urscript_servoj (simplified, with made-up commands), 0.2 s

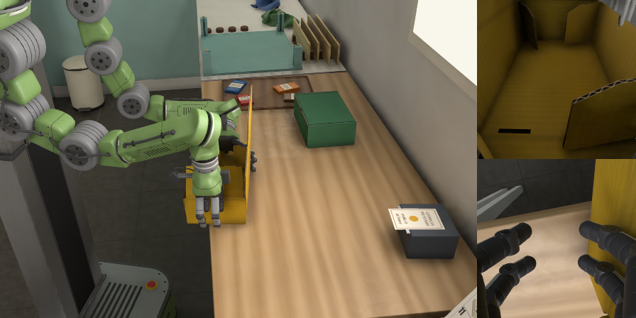R joints 3 -9 63 57 126 142 25, 517 -209 933, 2 3 -100, -12 99 3, 43, tips 18 -30 147, 18 29 147, -18 29 147, -18 -29 147. L joints 14 3 8 75 116 -117 33, 484 49 902, 14 -97 -21, -99 -14 -1, 126, tips 18 94 134, 18 -93 134, -18 -89 137, -18 89 136. Torso joints 756. Base. Camera 790 -1115 1711, -18 82 -55, 98 19 -3
right: servoj([0.0478, -0.1526, 1.0972, 1.0011, 2.2064, 2.4852, 0.4398])
right: rq_move(169)
right: set_thumb([0.018, -0.030, 0.147])
right: set_index([0.018, 0.029, 0.147])
right: set_middle([-0.018, 0.029, 0.147])
right: set_ring([-0.018, -0.029, 0.147])
left: servoj([0.2511, 0.0570, 0.1330, 1.3047, 2.0265, -2.0334, 0.5704])
left: rq_move(0)
left: set_thumb([0.018, 0.094, 0.134])
left: set_index([0.018, -0.093, 0.134])
left: set_middle([-0.018, -0.089, 0.137])
left: set_ring([-0.018, 0.089, 0.136])
set_torso([0.756])
set_base([0.000, 0.000, 0.0000])

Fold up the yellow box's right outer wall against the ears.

right: servoj([0.0256, -0.1574, 1.0905, 1.0086, 2.2060, 2.4845, 0.4611])
right: rq_move(118)
right: set_index([0.018, 0.054, 0.146])
right: set_middle([-0.018, 0.051, 0.147])
left: servoj([0.2206, 0.0522, 0.1376, 1.3189, 1.9955, -2.0014, 0.5705])
left: set_thumb([0.018, 0.084, 0.140])
left: set_index([0.018, -0.082, 0.140])
left: set_middle([-0.018, -0.082, 0.141])
left: set_ring([-0.018, 0.082, 0.141])
set_base([0.000, 0.000, 0.0002])
